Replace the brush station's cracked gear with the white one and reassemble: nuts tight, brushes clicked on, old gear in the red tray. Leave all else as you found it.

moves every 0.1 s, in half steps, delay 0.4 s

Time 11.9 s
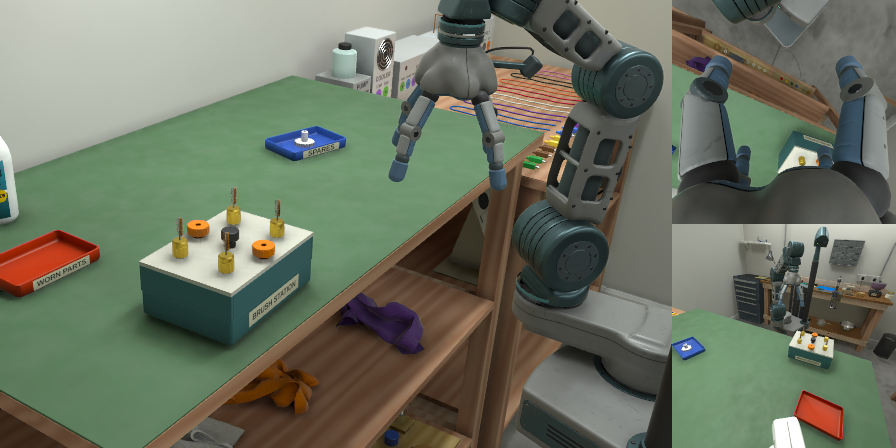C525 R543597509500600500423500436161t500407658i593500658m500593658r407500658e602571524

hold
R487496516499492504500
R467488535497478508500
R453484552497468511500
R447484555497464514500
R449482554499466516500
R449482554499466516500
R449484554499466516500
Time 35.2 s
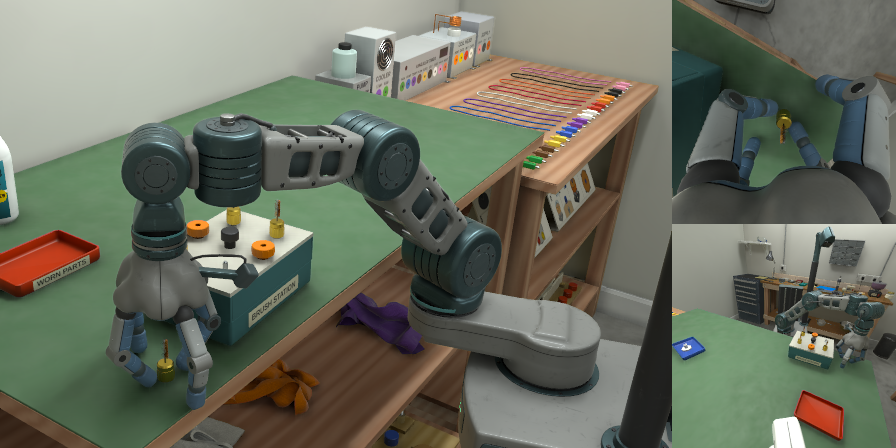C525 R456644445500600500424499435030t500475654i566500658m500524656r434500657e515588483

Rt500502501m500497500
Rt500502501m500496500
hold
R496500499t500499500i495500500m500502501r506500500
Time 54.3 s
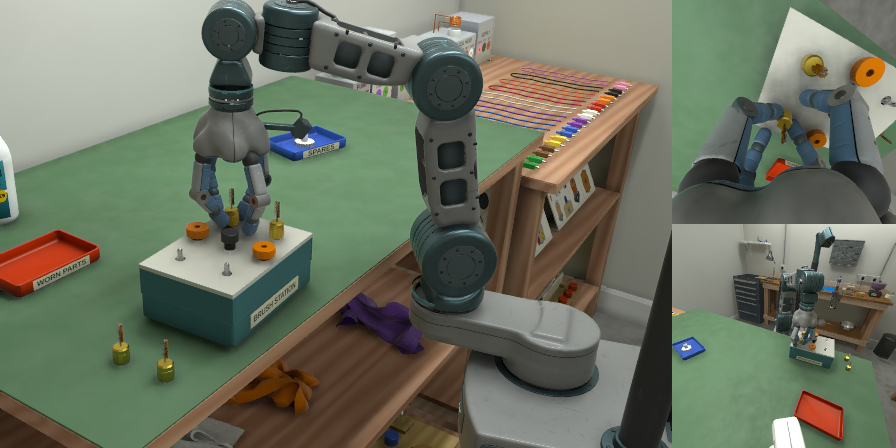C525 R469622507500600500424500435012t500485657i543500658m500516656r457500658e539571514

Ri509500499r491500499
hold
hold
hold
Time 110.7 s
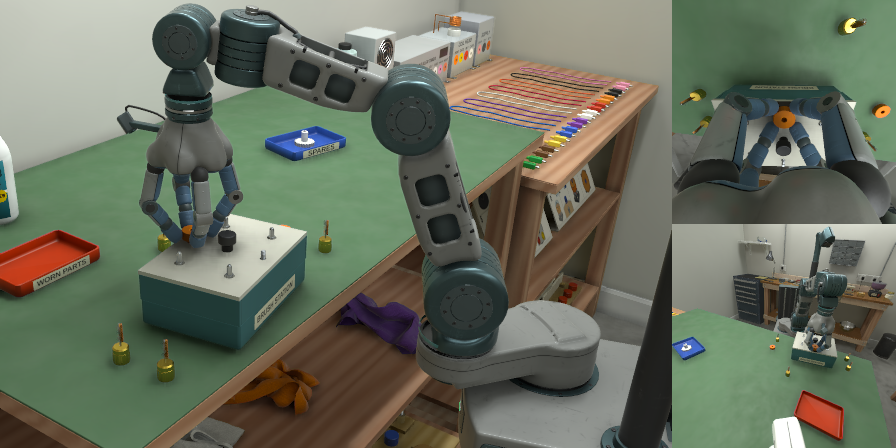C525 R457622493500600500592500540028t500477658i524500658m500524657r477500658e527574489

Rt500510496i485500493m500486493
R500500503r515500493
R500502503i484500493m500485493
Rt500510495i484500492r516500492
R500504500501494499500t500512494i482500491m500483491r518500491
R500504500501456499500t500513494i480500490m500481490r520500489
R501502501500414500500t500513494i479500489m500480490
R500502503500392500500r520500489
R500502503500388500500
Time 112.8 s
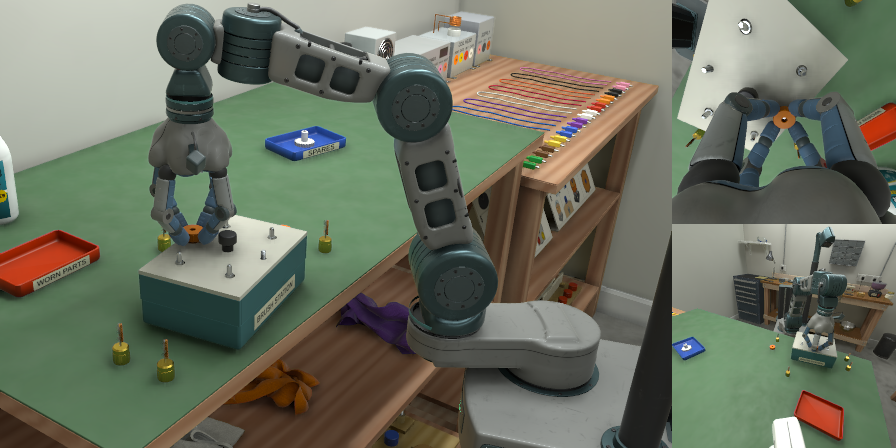C525 R457622493500600500410500544024t500479657i522500657m500522656r479500657e527573498

R499498501500388500500
R499498501500388500500
R499498501500390500500
R499498501500390500500m501480489
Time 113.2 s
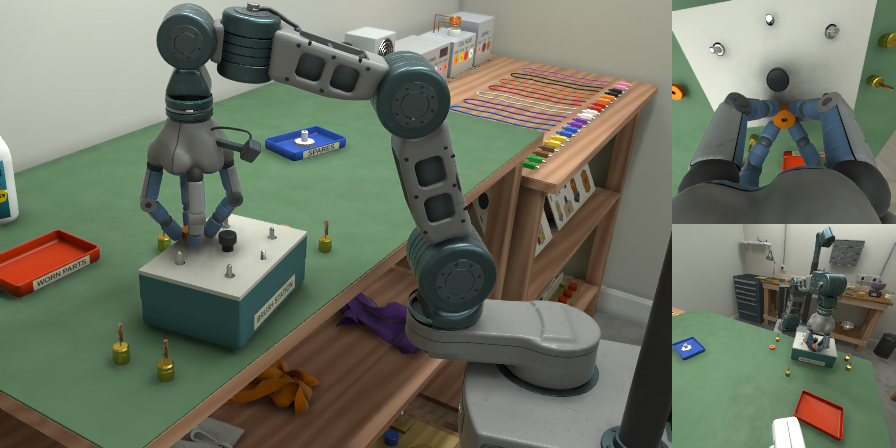C525 R457622494500600500407500464025t500479657i522500657m500522656r479500657e527574501

R500498500500388500500
R500498500500388500500
R500498500500390500500
R500498500500390500500m501480489
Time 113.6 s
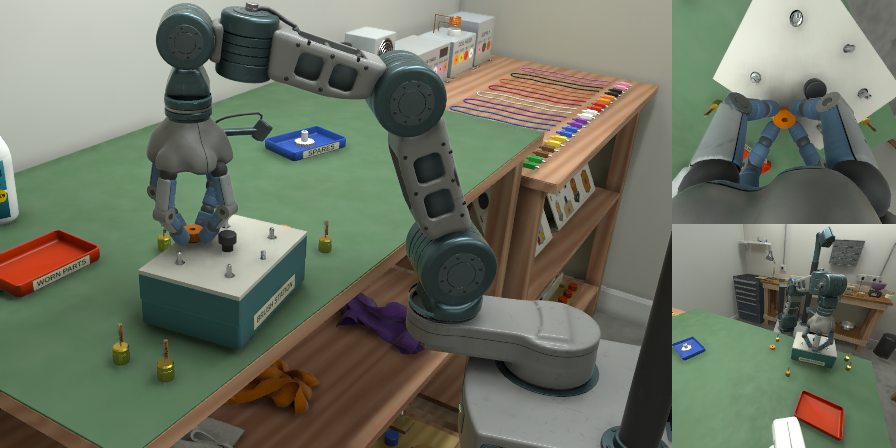C525 R457622494500600500463500407025t500479656i522500657m500522656r479500657e526574505

R500498500499390501500m501480489
R500498500499388501500m501480489
R500498500500388500500m501480489
R500498500500396500500m501480489
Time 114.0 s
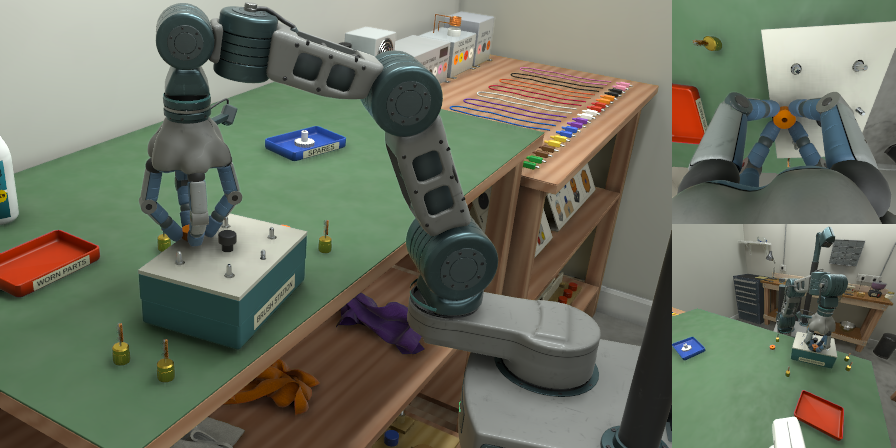C525 R457622493501600500543500410025t500479657i522500657m500522656r479500657e525575507

R500498500500436500500m501480489
R500498500500476500500m502480489
Ri479499489m502480489r520499489
Ri479499489m502480489r520499489
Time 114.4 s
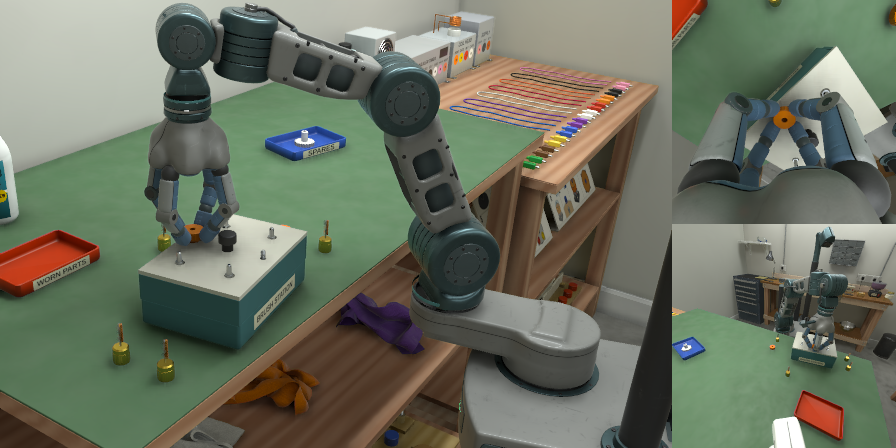C525 R457622493501600500596500470025t500479656i522500657m500522656r479500657e524576509

Rt500510495i484500492m501484492r515500492
R500496500t500503499i494500498m500495498r505500498
R500494500500508500500t500499500i501500500m500501500r499500500
R500494500500548500500t500497500i503500500m500503500r497500500
R500494500500590500500
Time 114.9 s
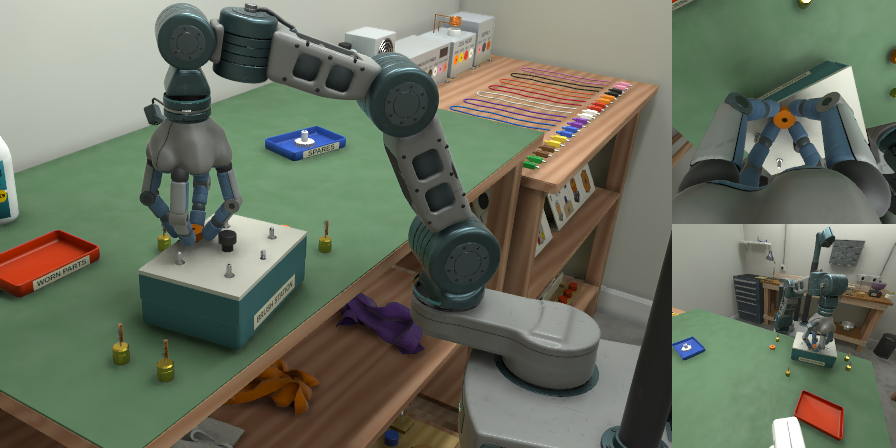C525 R457622493501600500599499490025t500479656i522500657m500522656r479500657e524576510

R500496500500608500500
R500498500500612500500t500498500i501500500r498500500
R500498503500612500500
R500498503500612500500t500498501i501500501m500501501
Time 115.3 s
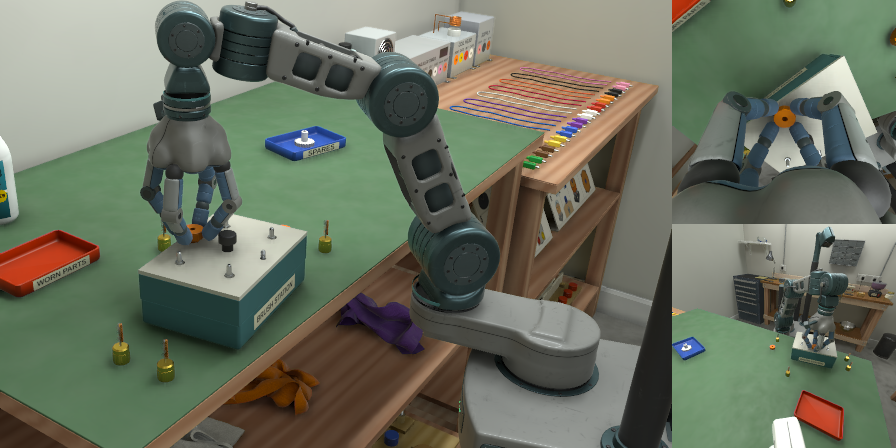C525 R457621493500600500594500466030t500476657i525500657m500525657r476500657e524576510

R500498500500612500500r499500501
R500498500500612500500
R501498501501612499500i501500500m500501500
R501498501501614499500
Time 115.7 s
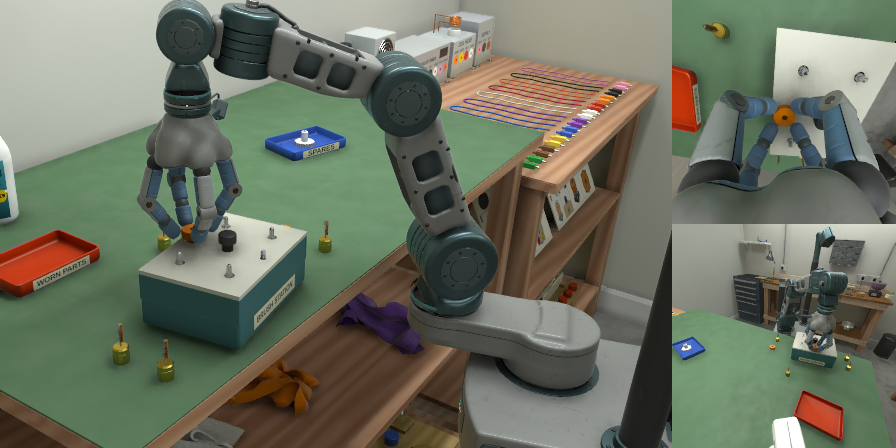C525 R457620494500600499539499408033t500474657i526500657m500526657r474500657e524575507

R500498500500614500500
R500496500500612500500
R501498501500612500500
R500500500500612500500
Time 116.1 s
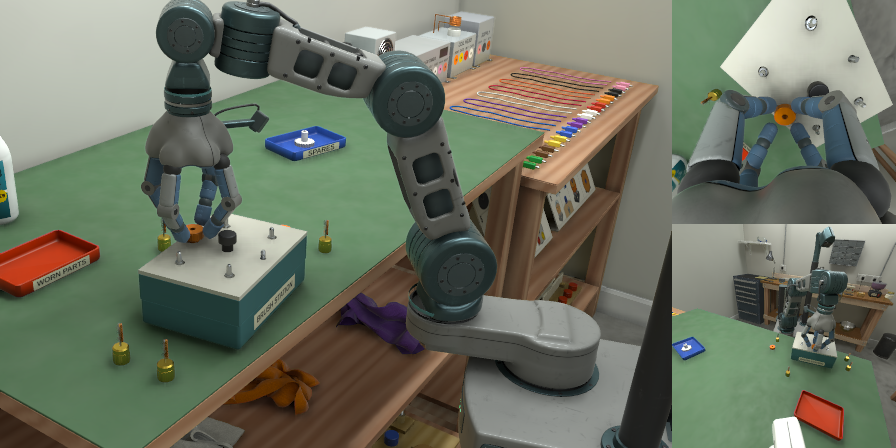C525 R457620494500600500457500409035t500473658i527500658m500527657r473500658e525574505

R501500499500612500500
R501500499500612500500
R500500500500612500500
R500500500500614500500
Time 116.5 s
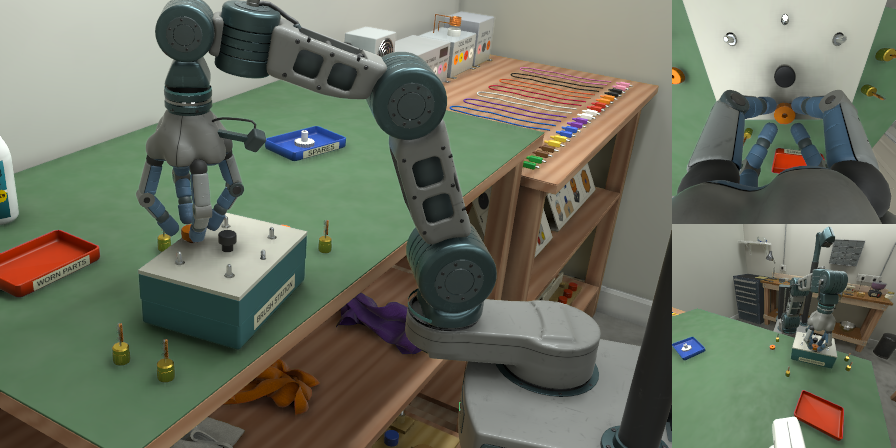C525 R457619494500600500404500471035t500473658i527500658m500527657r473500658e526574501

R500500500500614500500
R500500500500612500500
R501500501500612500500
R501498501500612500500
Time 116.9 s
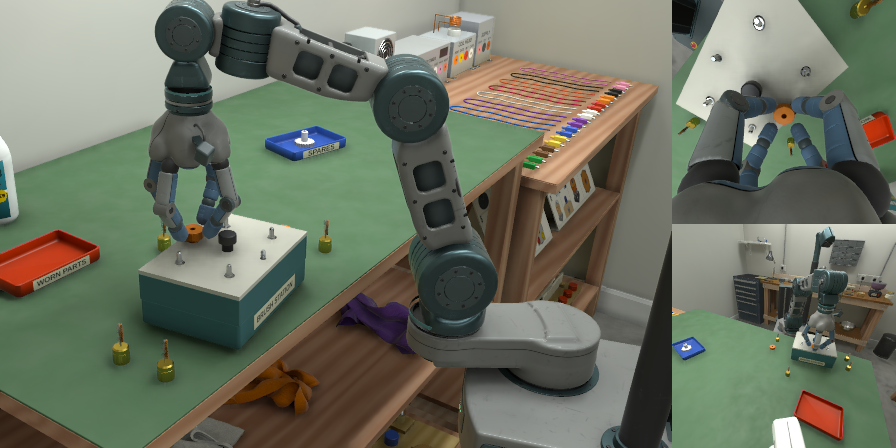C525 R457619494500600500414500552035t500473658i527500658m500527657r473500658e526574498

R501498499501612501500
R500500497501612501500
R500500500500612500500
R500500500500612500500
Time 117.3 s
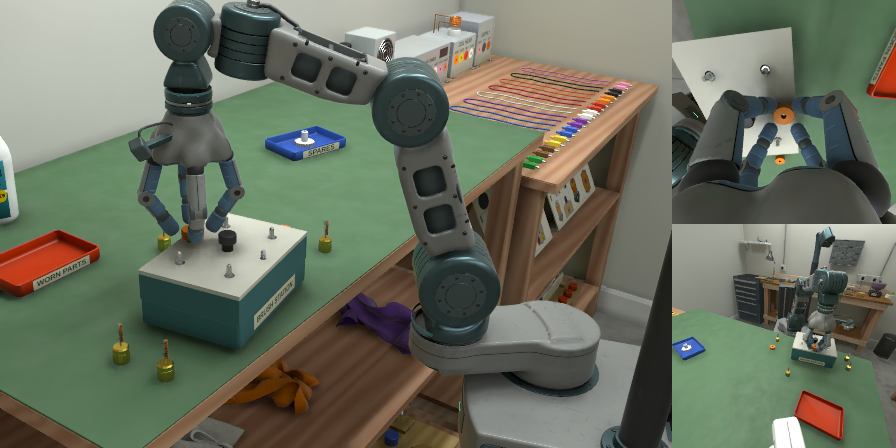C525 R457620494500600500481500598035t500473658i527500658m500527657r473500658e526574494

R500500500500612500500
R499500499500606500500
R500500500500568500500
hold
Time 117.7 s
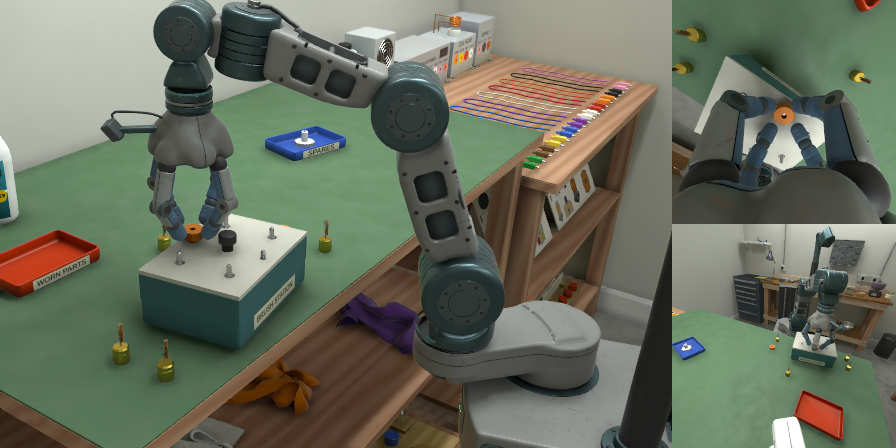C525 R457619494500600500560500580035t500473658i527500658m500527657r473500658e526574491

hold
hold
R497506500t500505500i495500500m500495500r506500500
R500510500
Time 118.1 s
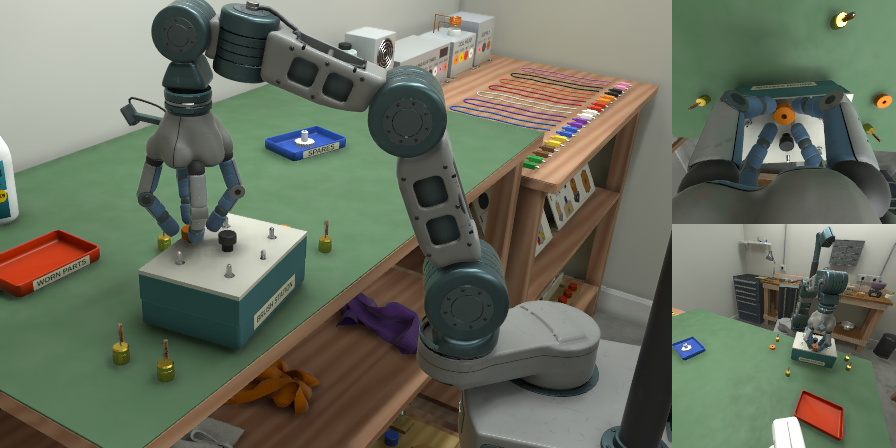C525 R457619493500600500595500530035t500473658i527500658m500527657r473500658e526575488

R500510500t500505500i495500500m500495500r506500500
R500506500500492500500t500505500i495500500m500495500r506500500
R501504501500454500500t500501500i499500500m500499500r502500499
R501502501500412500500t500506497i491500496m500491496r510500495
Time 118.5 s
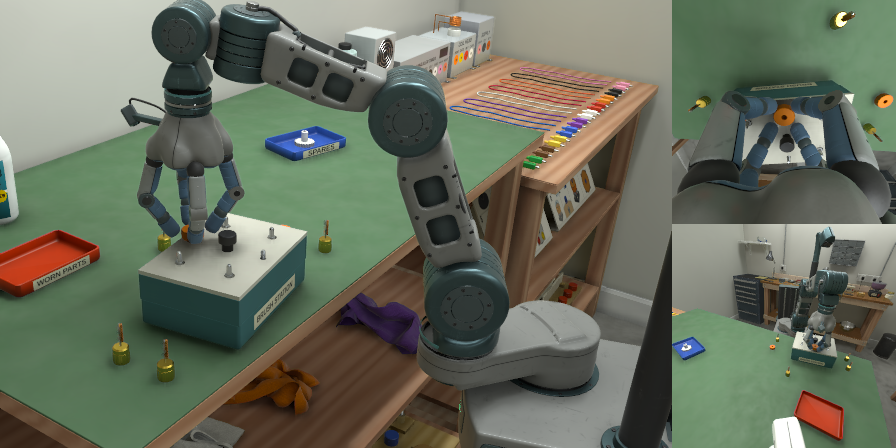C525 R457620493500600500595500531031t500476658i525500658m500525657r476500658e526575488

R501502501500390500500t500511494i482500491m500483491r518500490
R500502503500386500500t500515492i476500487m500478488r524500487
R500502503500388500500
R500500503500388500500i478500488
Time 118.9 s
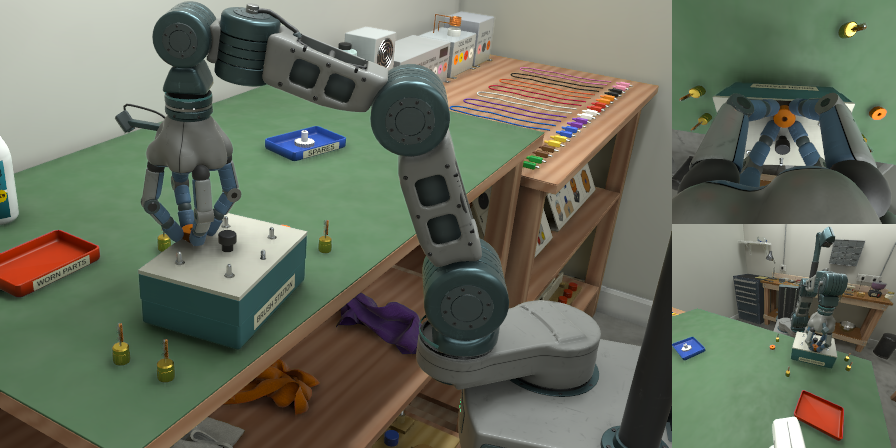C525 R457621493500600500586500551025t500478658i523500658m500522658r479500658e526575488

R500500503500388500500
R500500503500388500500
R499500501500388500500
R499500501500386500500
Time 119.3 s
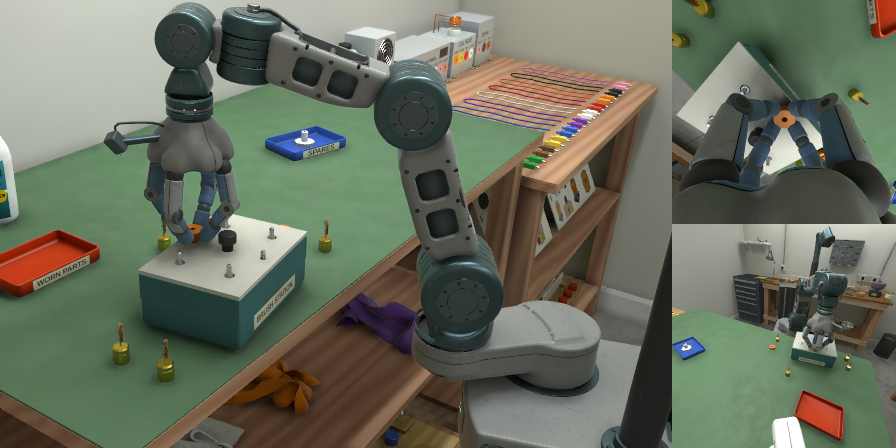C525 R457621493499600500519500598022t500480657i521500657m500521657r480500657e527574492

R499500501500386500500
R499500501500388500500
R499500501500388500500
R499500501500388500500
